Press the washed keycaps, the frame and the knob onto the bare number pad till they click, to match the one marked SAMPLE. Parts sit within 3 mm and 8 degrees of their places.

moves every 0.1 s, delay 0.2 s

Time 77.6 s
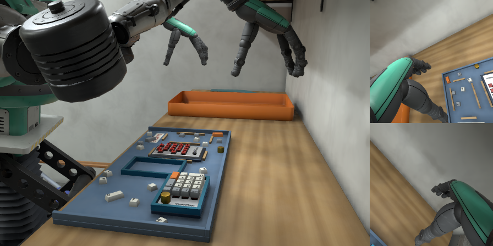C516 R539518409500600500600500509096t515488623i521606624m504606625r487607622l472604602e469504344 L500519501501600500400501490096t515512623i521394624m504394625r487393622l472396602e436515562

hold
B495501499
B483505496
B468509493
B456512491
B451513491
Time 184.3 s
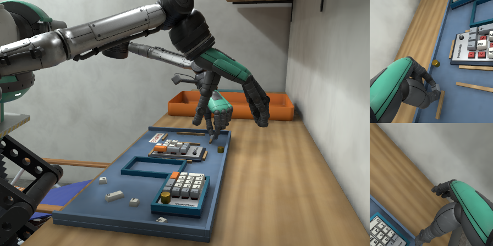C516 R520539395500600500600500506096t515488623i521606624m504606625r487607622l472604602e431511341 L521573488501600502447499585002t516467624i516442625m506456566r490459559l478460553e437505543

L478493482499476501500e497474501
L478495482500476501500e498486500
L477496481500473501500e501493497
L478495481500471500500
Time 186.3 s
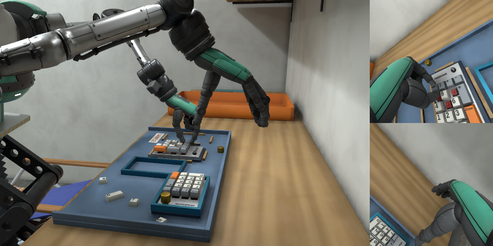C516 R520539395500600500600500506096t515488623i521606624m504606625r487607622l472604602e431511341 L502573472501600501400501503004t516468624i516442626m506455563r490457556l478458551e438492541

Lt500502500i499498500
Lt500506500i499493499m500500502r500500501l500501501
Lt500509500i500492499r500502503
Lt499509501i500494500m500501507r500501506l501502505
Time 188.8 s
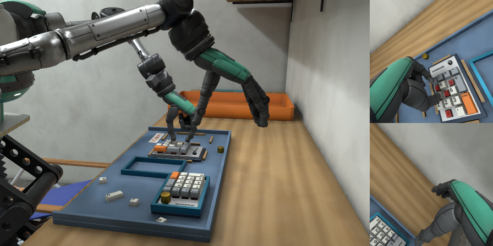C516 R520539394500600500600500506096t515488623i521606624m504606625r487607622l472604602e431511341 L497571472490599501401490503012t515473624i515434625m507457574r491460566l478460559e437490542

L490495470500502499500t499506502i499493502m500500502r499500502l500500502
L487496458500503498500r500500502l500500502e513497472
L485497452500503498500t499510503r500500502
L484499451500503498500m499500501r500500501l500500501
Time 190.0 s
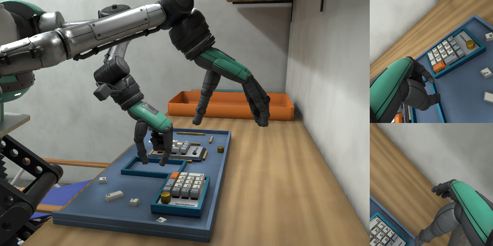C516 R520539394500600500600500506096t515488623i521606624m504606625r487607622l472604602e431511341 L482569420497600502401497514013t515473625i515434625m506457574r490460566l478461559e448491506

L486506458499503498500e494536470
L488508466499502498500e493533475
L493506477e493522482
L495506488e495514490
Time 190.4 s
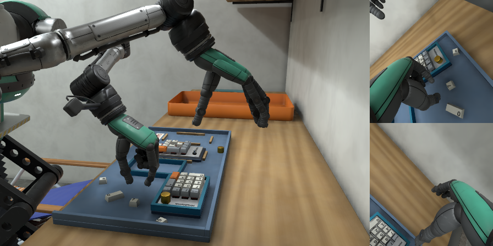C516 R520539394500600500600500506096t515488623i521606624m504606625r487607622l472604602e431511341 L476572401500600501402499519013t515473625i515434625m506457574r490460566l478461559e447504490

L498502495
hold
hold
L500505500
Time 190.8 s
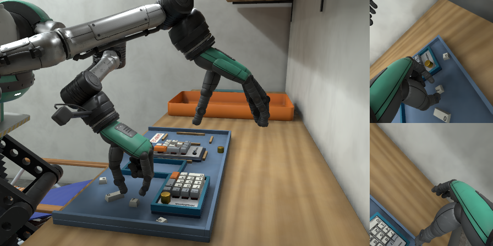C516 R520539394500600500600500506096t515488623i521606624m504606625r487607622l472604602e431511341 L474574396501600501402501519013t515473625i515434625m506457574r490460566l478461559e445511485

L500509500e498511500
L499511500e497515500
L500509501500499499500t500495500i500502500e498513501
L500507501t500493500i500505500e498511501
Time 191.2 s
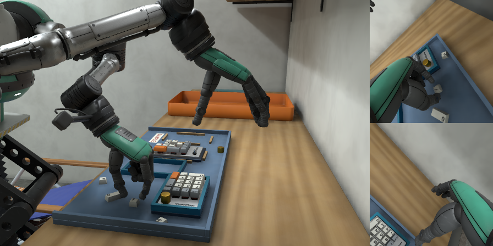C516 R520539394500600500600500506096t515488623i521606624m504606625r487607622l472604602e431511341 L474576395501600501402501520013t515473625i515434625m506457574r490460566l478461559e445513485

L500504500e498510501
L500501500t500495500i500505500
Lt500495500i500505500
Lt500497500i500501500
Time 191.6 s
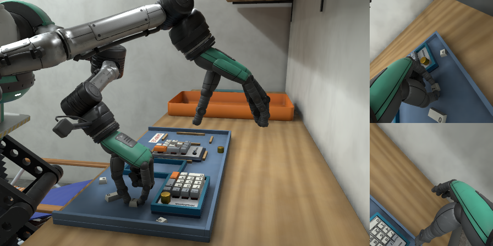C516 R520539395500600500600500506096t515488623i521606624m504606625r487607622l472604602e431511341 L475579396502600501402501519004t515467625i515438625m506457574r490460566l478461559e444518485

Lt500495498i501506498
Lt501490496i502511496m500500497r500500497l501500498
Lt501486495i502515495
Lm500500497r500500497l501500497
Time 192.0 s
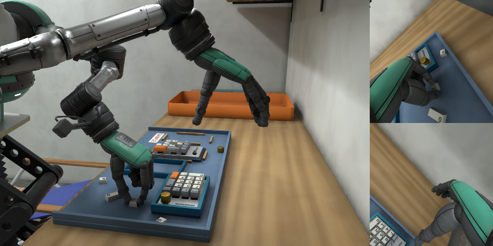C516 R520539394500600500600500506096t515488623i521606624m504606625r487607622l472604602e431511341 L475579396502600501402502519002t515465625i516440626m506457574r490460566l478461559e444518485

L501497504500503501500m500500497r500500497
L502493509500506501500m500500497l501500498e503504515
L506490518500511500500t502486495m500500497r500500497l500500498e504510529
L509489527500516500500e503513542
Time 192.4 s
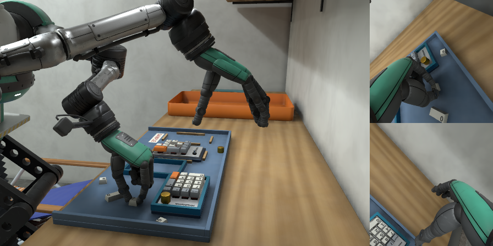C516 R520539394500600500600500506096t515488623i521606624m504606625r487607622l472604602e431511341 L475578397501600501402501522001t515465624i516441625m506456570r490460562l479461556e444518486

L513489539500522500500m500500497r500499497l500500498
L515489546499527500500
L516489551499530500500m500500497r500499498l500499498
L516489552500531501500
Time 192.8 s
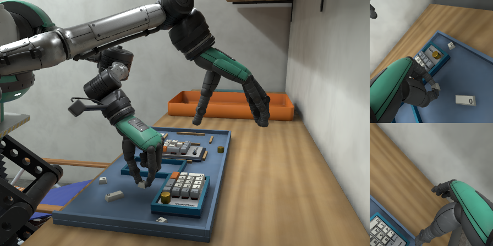C516 R520539394500600500600500506096t515488623i521606624m504606625r487607622l472604602e431511341 L479574410501600501412501547001t515465624i516441625m506456567r490459559l479460554e445521503

L517490553500531501500m500499497r500499498l500499498
L517491553500531501500
L518493554500531500500
L519493554500532500500r499498499l500499500
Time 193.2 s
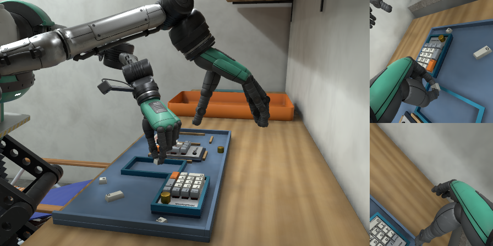C516 R520539395500600500600500506096t515488623i521606624m504606625r487607622l472604602e431511341 L485570432501600501441500581002t515465624i516441625m506455563r490458557l478459552e442516529

L518495554500532501500
L517497552500531501500
L516499548500529501500e498502503
L513501542500526501500e502500497
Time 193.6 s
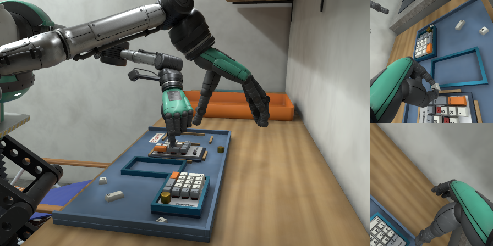C516 R520539395500600500600500506096t515488623i521606624m504606625r487607622l472604602e431511341 L492567455502600501484499599002t515465624i516441625m506455563r490457556l478458551e436515542

L510504530500519501500
L505507518500512501500
L502505508
hold
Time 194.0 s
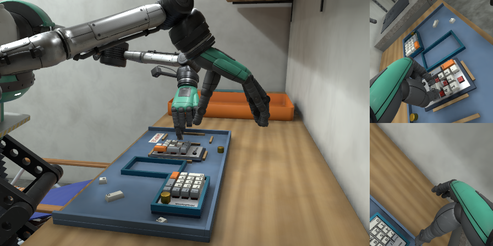C516 R520539395500600500600500506096t515488623i521606624m504606625r487607622l472604602e431511341 L497568471502600500517500599002t515465624i516441625m506455563r490457556l478458551e435516543

L500500500501500501500
hold
hold
L500501499500499500500
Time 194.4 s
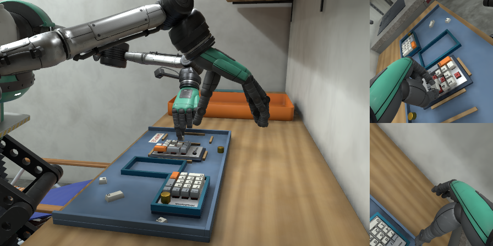C516 R520539395500600500600500506096t515488623i521606624m504606625r487607622l472604602e431511341 L497569472501600501520499598002t515465624i516441625m506455563r490457556l478458551e436516542

L500504499500498500500
L500506499
L500505500t501490497i502510497
L500503500t500497499i500504499
